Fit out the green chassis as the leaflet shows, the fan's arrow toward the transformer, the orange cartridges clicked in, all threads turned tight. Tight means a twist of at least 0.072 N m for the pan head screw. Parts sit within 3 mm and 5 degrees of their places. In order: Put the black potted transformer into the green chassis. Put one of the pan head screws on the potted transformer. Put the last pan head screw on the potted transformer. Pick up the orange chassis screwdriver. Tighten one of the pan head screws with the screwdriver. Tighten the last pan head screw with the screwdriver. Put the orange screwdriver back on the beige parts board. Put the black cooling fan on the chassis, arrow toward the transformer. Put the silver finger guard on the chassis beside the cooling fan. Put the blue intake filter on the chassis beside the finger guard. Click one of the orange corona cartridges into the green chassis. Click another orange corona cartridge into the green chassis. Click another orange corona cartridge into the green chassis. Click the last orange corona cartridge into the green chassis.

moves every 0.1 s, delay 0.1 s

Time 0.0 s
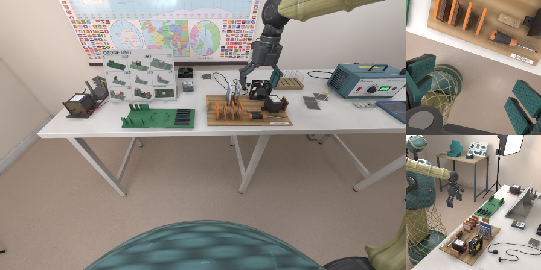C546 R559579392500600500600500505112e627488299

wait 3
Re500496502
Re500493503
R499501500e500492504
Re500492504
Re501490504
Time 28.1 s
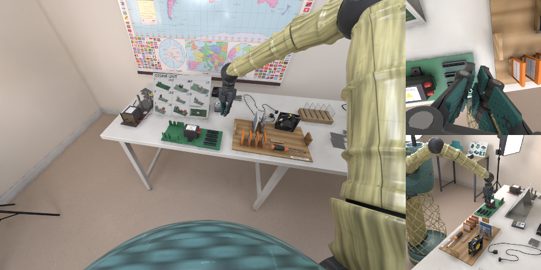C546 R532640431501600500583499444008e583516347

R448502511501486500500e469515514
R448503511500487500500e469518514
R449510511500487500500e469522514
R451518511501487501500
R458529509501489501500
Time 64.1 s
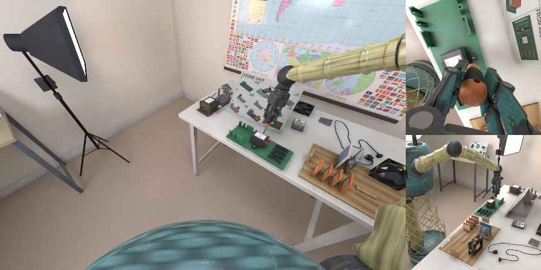C546 R599638415499600501600501504031e638517319

R498502498499552500500e479482505
R499502499499552501500
R499502499499553501500e476483506
R499502499499552501500
R499502499500552501500
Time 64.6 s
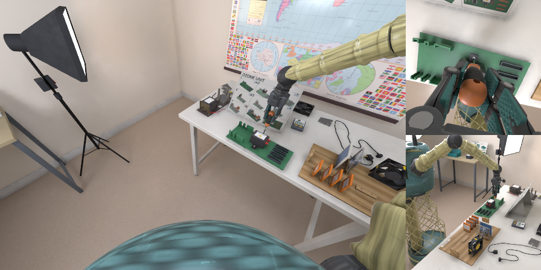C546 R599638415500600502558502418031e625506322

R499502500500552501500e467483508
R499502500499553500500e465485509
R499502500499553500500
R499502500499552500500e462487510
R499502500499552500500
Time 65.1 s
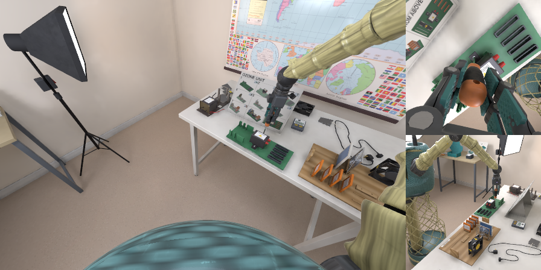C546 R599637415499600502464502407031e606497326

R500502499499553500500e460491511
R500502499499552500500
R499502499499552499500e458495511
R499502500499550499500
R499502500499542500500e455500512
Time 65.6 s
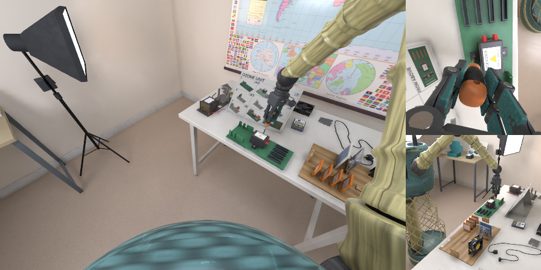C546 R599638415500600502402501479031e586493330

R499502500499530500500e455502512
R498502500499516499500
hold
R500502499
hold
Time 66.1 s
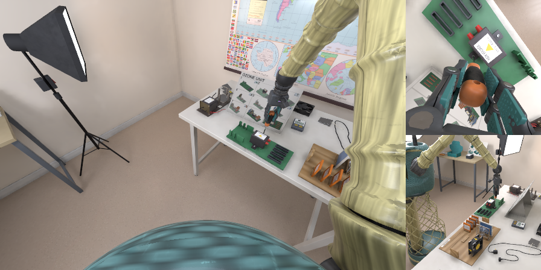C546 R599638415501600501401501516031e574494333

R500501499
R500497499e493499500
R499493499499498499500e489498499
R499493499499491499500e488498500
R500496499500480499500e491499501
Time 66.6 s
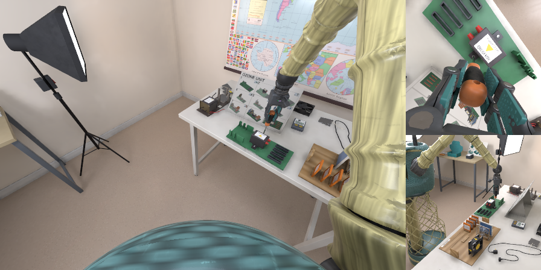C546 R598636415501600501401501513031e571493333

R500500499500466500500e510499498
R500501500500454500500
R501500500500449500500
R500499499500449500500e541500491
R499499499500449500500
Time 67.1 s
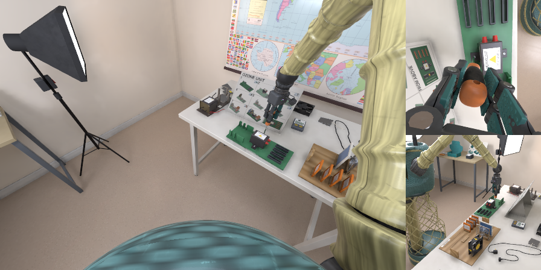C546 R599636415501600501419501441031e584492330

R499499500500448500500
R499499500500448500500e542507490
R500499500500448500500
R501499499500449500500
R500500500500449501500e539513492
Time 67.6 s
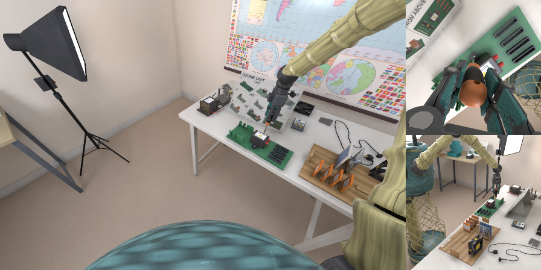C546 R599636415500600502504502400031e605496325

R498500499500449500500e540516492
R499500500501448500500
R500499500501448500500
R500499500500449500500e531519494
R498499500500448500500
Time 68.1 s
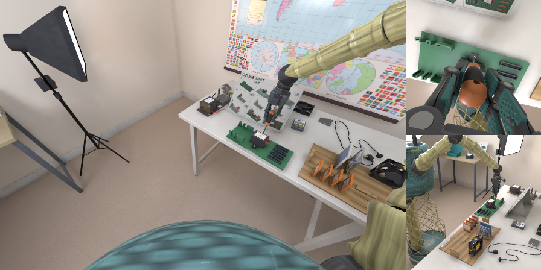C546 R599636415499600501586502448031e624505321

R498500500500448500500e528521495
R499500499500449500500
R500500500501448500500e523520496
R499499500501448500500e521520496
R499499499500448499500
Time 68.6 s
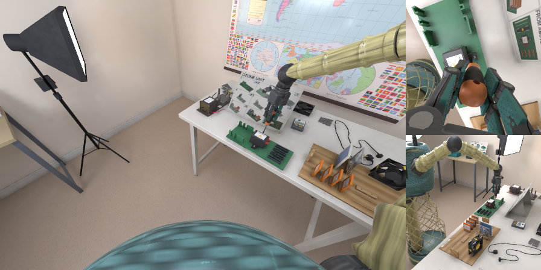C546 R599636415499600500590501543031e638516319

R498499500500448499500e516518497
R498499500501449500500
R499500500500449500500
R499499500500448500500e513516498
R498500500500448500500
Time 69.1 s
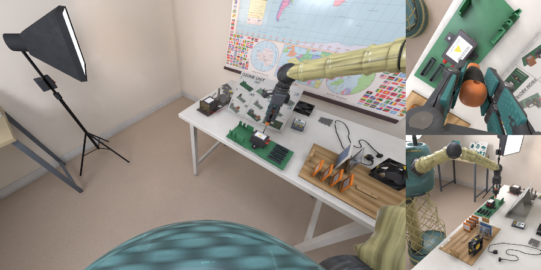C546 R599635415500600500515500599031e645525318

R499500499501448500500
R499499499501448500500e510514498
R499499499500448500500
R499499499500448500500e509514498
R499500500500450500500
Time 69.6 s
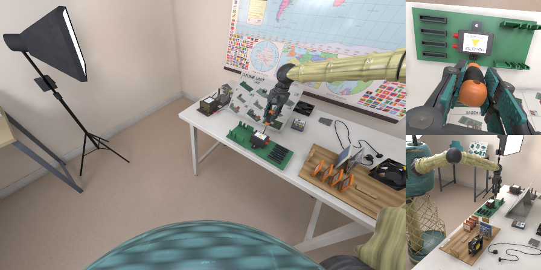C546 R598636415500600500425500566031e651533316

R499500500501459500500
R499499499501471500500
R499499499500485499500
R499499499500495499500
R499499500500499500500
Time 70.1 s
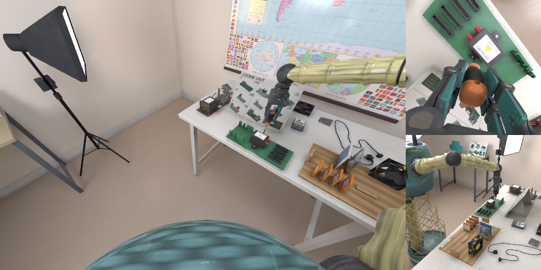C546 R598636415501600501401501517031e652535316

hold
hold
R499503499501500500500e503504499
R499505498502500499500e504505498
R500506498e503503498
